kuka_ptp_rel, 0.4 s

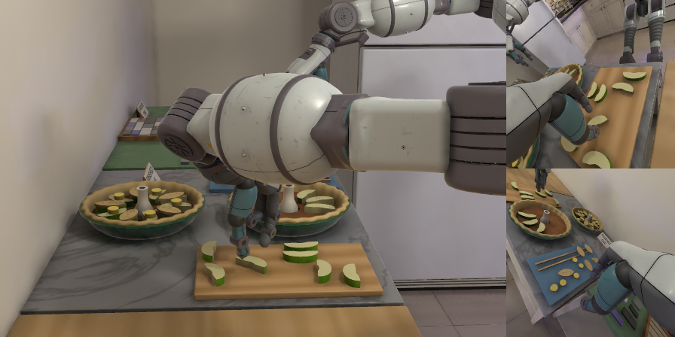R joints 60 108 -29 113 117 -46 -22, 595 -528 144, 0 0 -100, 87 49 0, 27, tips 21 25 153, 22 91 155, 9 55 93. L joints 132 31 -102 78 134 -82 -92, 761 69 61, 0 0 -100, 68 73 0, 18, tips 21 -31 153, 22 -85 155, 9 -54 93. Torso joints 290. Camera 825 1078 513, -6 -95 -30, -100 6 0

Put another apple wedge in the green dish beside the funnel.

R: PTP_REL {A1 -0.05, A2 -0.03, A3 -0.03, A4 0.03, A5 -0.07, A6 0.05, A7 0.03}
R: GRIP(26.9)
L: PTP_REL {A1 -1.03, A2 0.20, A3 -0.40, A4 0.61, A5 -0.32, A6 0.54, A7 -0.54}
L: GRIP(18.2)
